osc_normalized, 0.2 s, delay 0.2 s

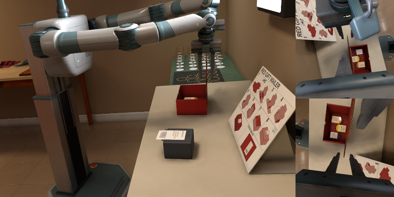R 793 -48 232, -3 13 -99, 99 10 -2, 40. L 809 63 299, 2 -24 -97, -100 -10 0, 0. Base. Camera 949 -1344 632, -31 88 -36, 95 29 -11

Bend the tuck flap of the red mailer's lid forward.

[0.001, 0.006, -0.011, 0.000, 0.000, 0.000, 0.37, 0.000, 0.000, 0.000, 0.000, 0.000, 0.000, 0.98, 0.000, 0.000, 0.000]
